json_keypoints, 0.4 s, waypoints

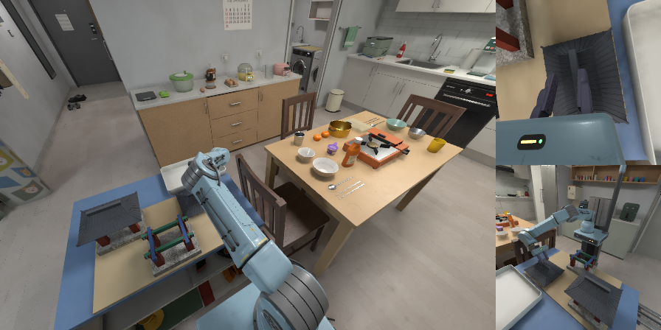R 707 36 125, 2 74 -67, 100 -3 0, 32. Base. Camera 13 141 811, 66 -39 -65, -51 -86 0
{"arm": {"points": [705.4, -53.1, 205.1, 681.4, 36.8, 125.1, 733.4, 35.5, 124.9]}, "base": [0.0, 0.0, 0.000]}

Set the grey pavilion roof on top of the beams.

{"arm": {"points": [710.9, -57.4, 203.3, 685.2, 32.0, 123.2, 737.3, 31.7, 123.0]}, "base": [0.0, 0.2, 0.000]}
